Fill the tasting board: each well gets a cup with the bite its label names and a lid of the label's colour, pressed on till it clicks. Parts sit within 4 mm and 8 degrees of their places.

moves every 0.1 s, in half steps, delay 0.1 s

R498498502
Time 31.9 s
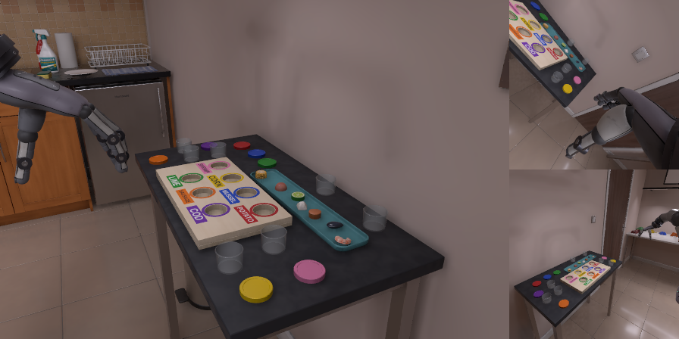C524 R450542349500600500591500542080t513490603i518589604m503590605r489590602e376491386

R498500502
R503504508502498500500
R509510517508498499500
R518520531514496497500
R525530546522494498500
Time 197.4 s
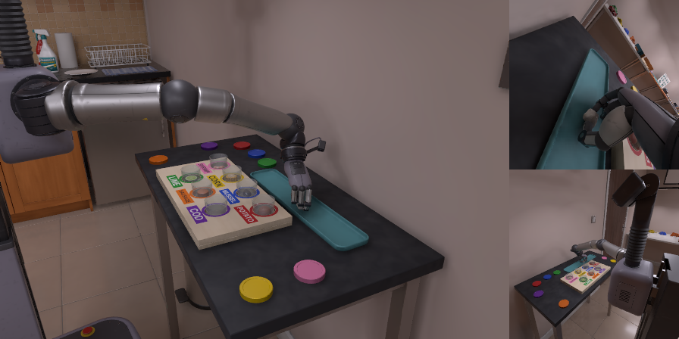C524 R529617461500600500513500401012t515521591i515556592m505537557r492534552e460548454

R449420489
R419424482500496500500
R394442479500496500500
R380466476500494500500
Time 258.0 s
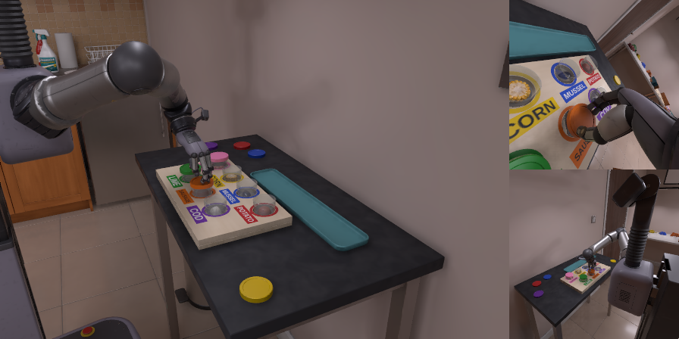C524 R467600473500600500557500418031t513517604i520561605m505560605r492534556e449526424

Ri500502500m500502500
Rr500500501
hold
hold
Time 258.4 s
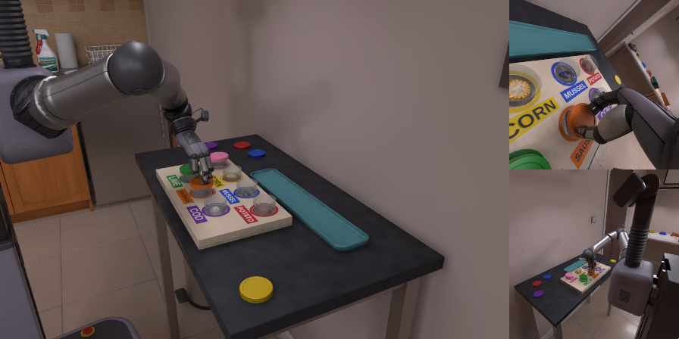C524 R467601473500600500557500418030t513518604i520561605m505561605r492534555e450526424

R498508502
R498514502
R498520502
R498524502
R498526502t499499500i500499500
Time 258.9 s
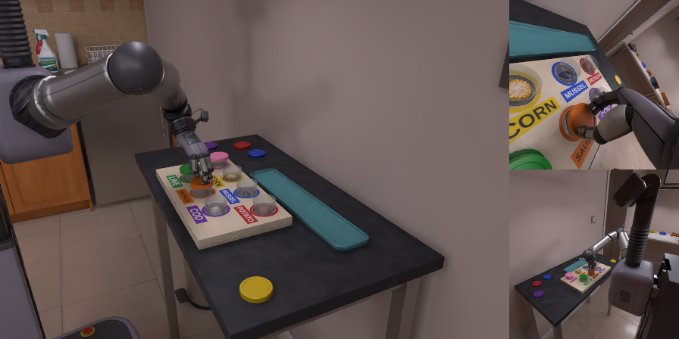C524 R467601473500600500557500418030t513518604i520561605m505561605r492534555e450526424

R500526500m500499501
R500526500
hold
Rt500499501
Ri500499501
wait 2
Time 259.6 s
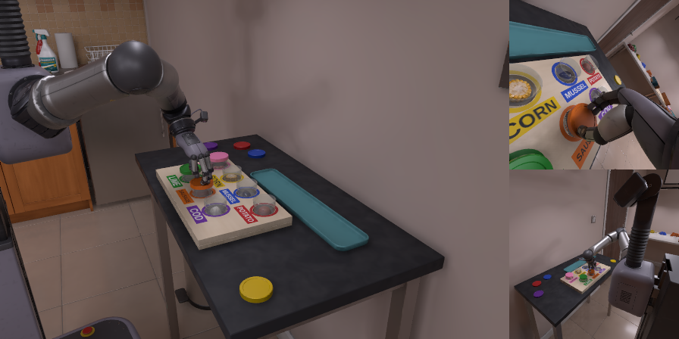C524 R467601473501600500557499418030t513518604i520561605m505561605r492534555e450527425

R500510502
R500496502t499494501i500504500m501504501
R504484511500496502500t499484501i500514500m501514501
R509476527500490502500t500476499i500522499m501522500
R521476557500478500500t500482498i500516499m500519499
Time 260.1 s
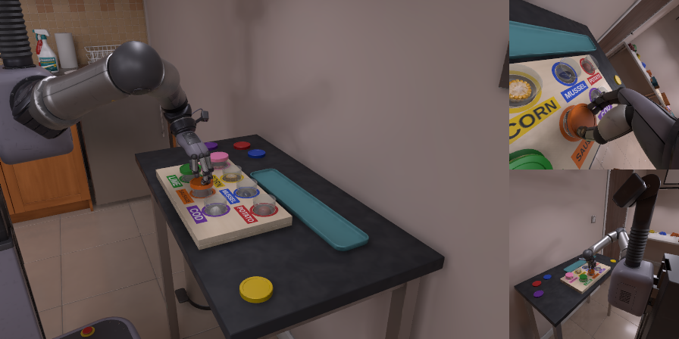C524 R467601473500600500558500418039t512513605i520565606m506565606r492534555e450526424

R532484588500466500500t501495499i500505499m499506499
R545494610500458500500t500502500m499498499
R551498621500452500500i500498500m500496500
R552498625500450500500m500498500e518496588
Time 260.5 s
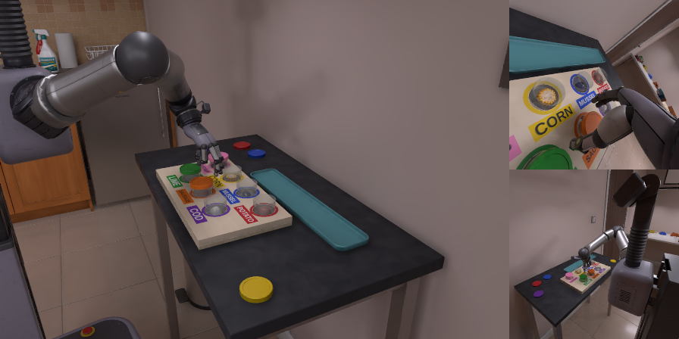C524 R471598484500600500569500428068t512499604i520579605m505580605r492534555e451523433

R550498625502450500500e516504585
R550500625502450500500
R550500625502450498500
R552498625502450498500
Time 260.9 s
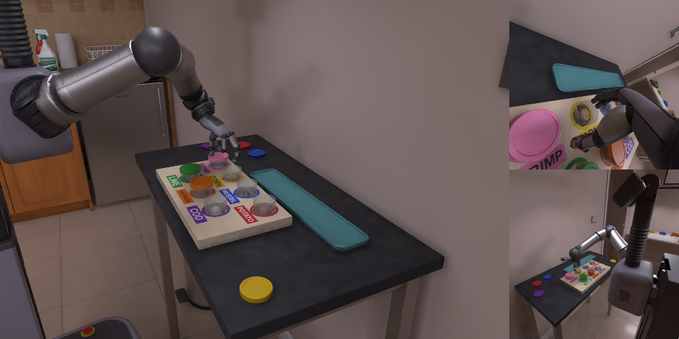C524 R479598501499600500584500446066t512500604i520579605m505578605r492534555e454522447

R552498625502450498500
R552498625500450500500
R552500625500450500500
R552500625502450500500
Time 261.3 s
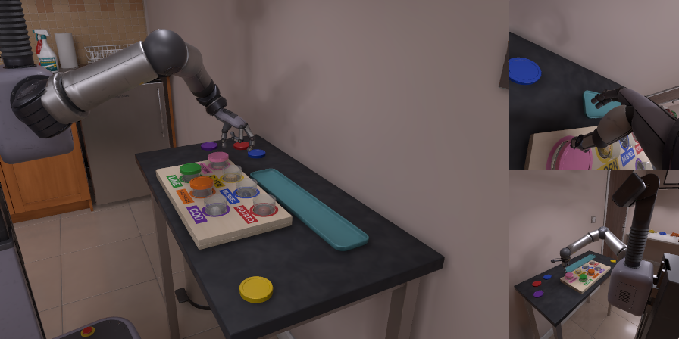C524 R488598523499600500597500474066t512500604i520579605m505578605r492534555e455524460

R551506623502450498500
R548522617502450498500
R544540608502452498500
R533556581502458498500
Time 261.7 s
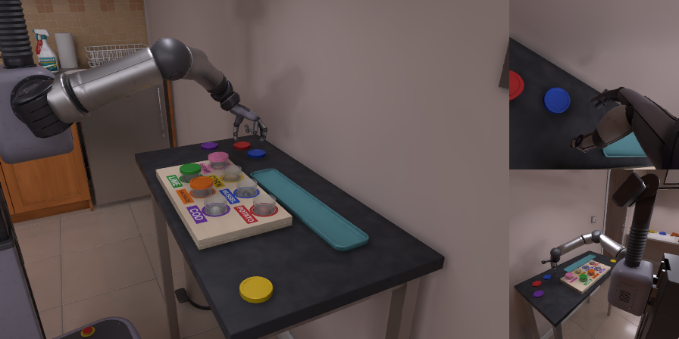C524 R496599543499600499600501501066t512500604i520579605m505578605r492534555e454530473

R522562551502464498500
R511552524
R504538509
hold
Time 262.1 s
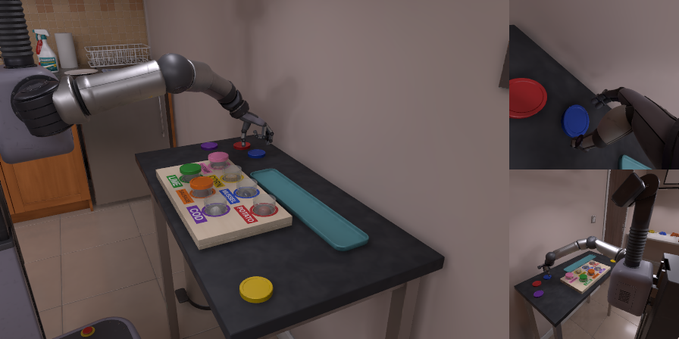C524 R501608553500600500598500522066t512500604i520579605m505578605r492534555e454539480

R498510500500498500500
hold
hold
hold
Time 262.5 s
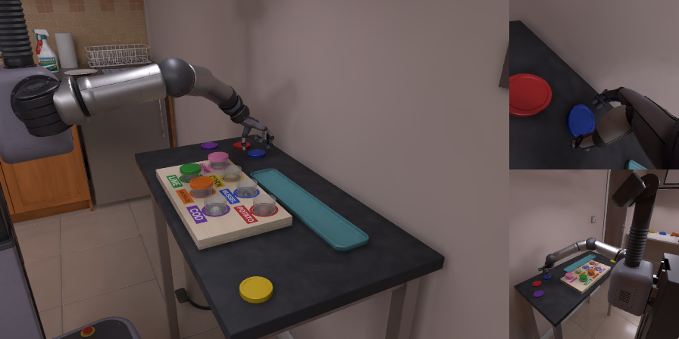C524 R501611554500600500597500524066t512500604i520579605m505578605r492534555e454541481

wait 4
R498496500
hold
hold
R498500500
R498506500
R498510498
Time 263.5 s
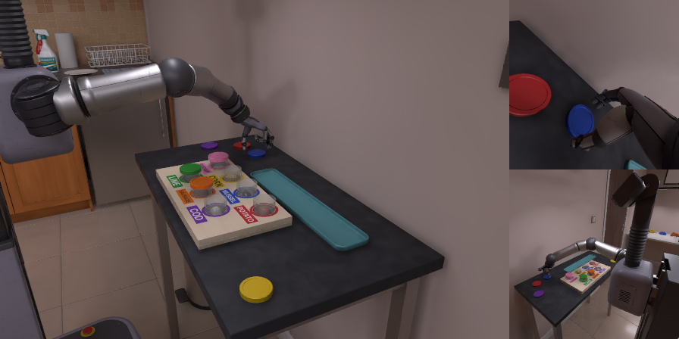C524 R501611554500600500597500524066t512500604i520579605m505578605r492534555e454541481

R498512498
R498514498
R498514500
R498514500t500506500i500493500m500495500
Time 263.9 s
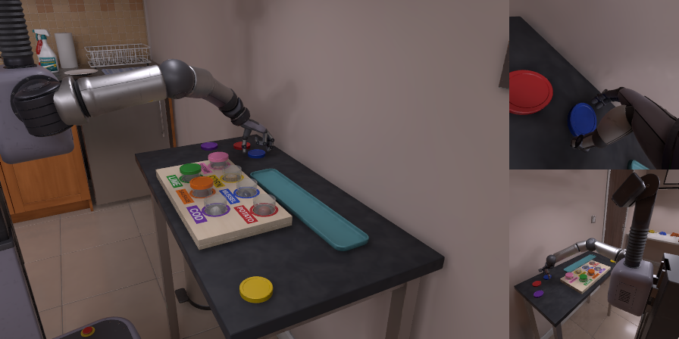C524 R501613554500600500597500524066t512500604i520579605m505578605r492534555e454542481

R498510500
R498508500t500505500i500494500m500495500
Rt500505500i500494500m500495500
Rt501500500i500499500m500495500
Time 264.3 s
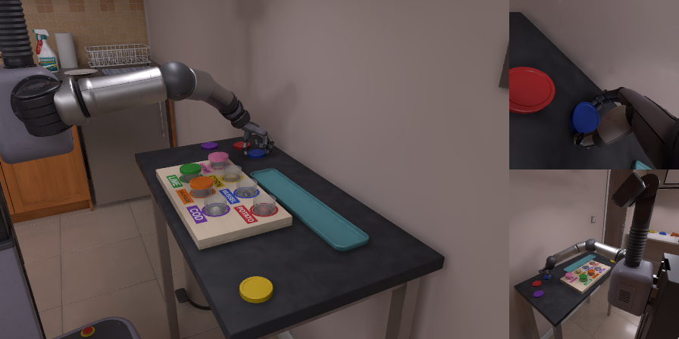C524 R501615554500600500597500524056t512505604i520573605m505574605r492534555e454543482

Rm500498500
Rt501506500i500498500
Rt500512500i500495500m500498500r500500498
Rt500515499i500493500m500496499
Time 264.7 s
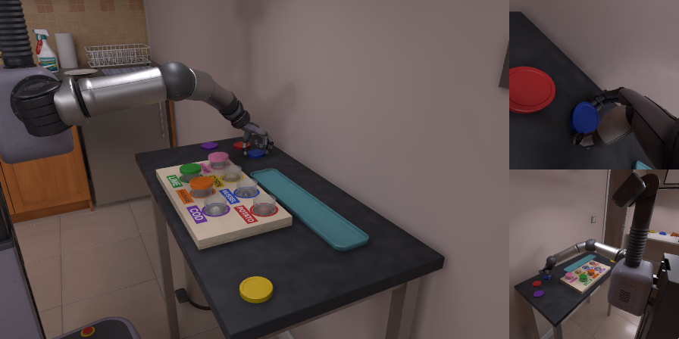C524 R501615554500600500597500524054t513505604i520572605m505571605r492534555e454543482

R498492500r500500497
R498472498i499492500m500494499
R496446491t500512500r500500498
R496418468500502500500r500500498
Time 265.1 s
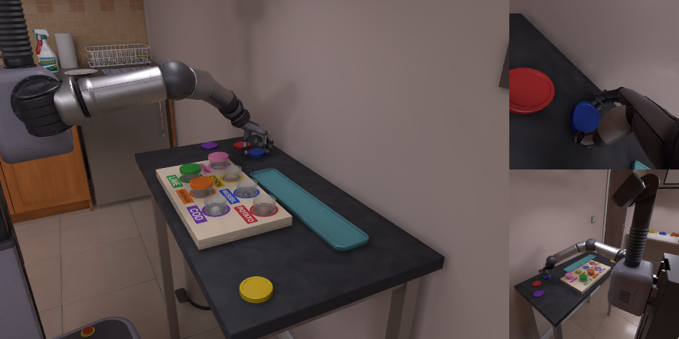C524 R501613554500600500597500524052t512506604i520572605m505572605r492534552e454542481

R493406440500504500500
R491414408500506500500r500500498
R488434382e514444377
R487458366500504500500r500500498
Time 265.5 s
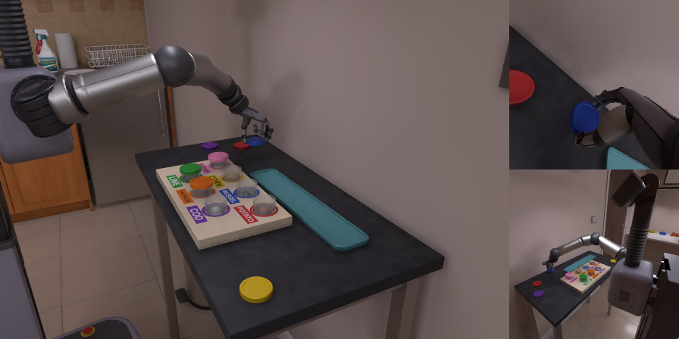C524 R501600544500600500598500522052t512506605i520571605m505571605r492534550e455533472

R488476358500504500500
R488490356500504500500
R486496356500506500500t502513500r500501499
R486498356
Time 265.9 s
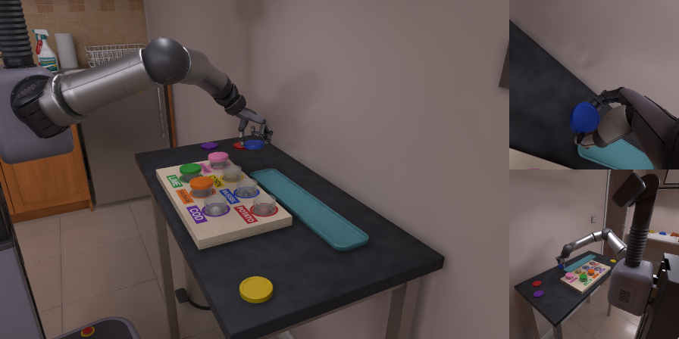C524 R499596521500600500598499519052t512506605i520571605m505571605r492534549e456527450

R486498356498506500500
R486498356e462536359
R486500356498504500500t501513499r500501499
R486500356500504502500
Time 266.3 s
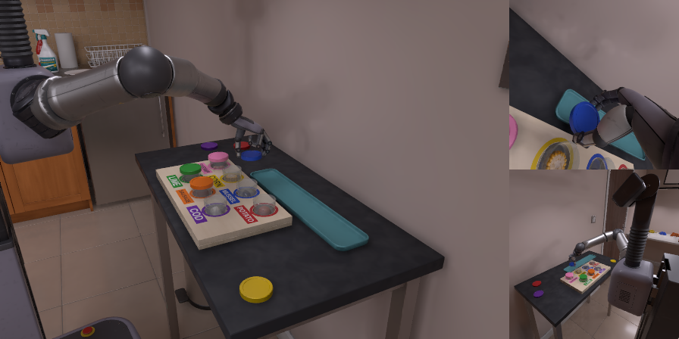C524 R498596498501600500599499517052t513506605i520571605m505571605r492535548e452529428

R487500362500504502500
R486502383
R488506411498504500500
R492512447
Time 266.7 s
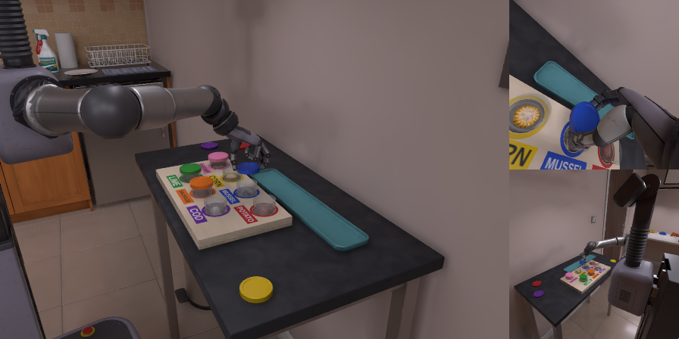C524 R496596477500600501599500515052t513506605i520571605m505571605r492536547e442541406

R497514474
R499510492
R500504500500500500500
hold
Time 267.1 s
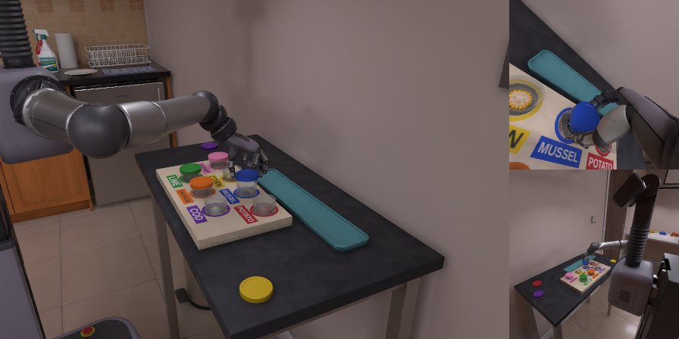C524 R496598472500600500599500514052t513506605i520571605m505571605r492536547e438547401

hold
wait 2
Rt500513499m500495500
hold
hold
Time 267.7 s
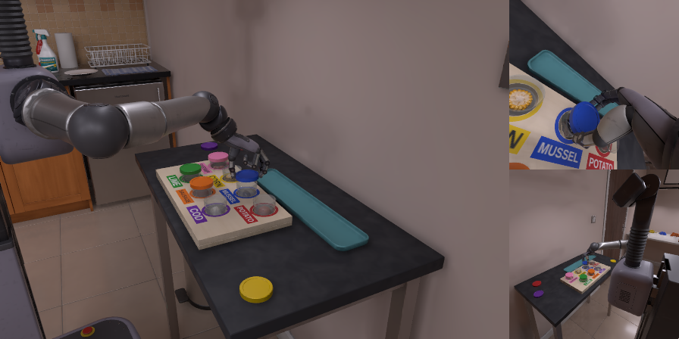C524 R496598472500600500599500514052t513506605i520571605m505571605r492536547e438547401

hold
hold
hold
R498500502
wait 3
R498508500
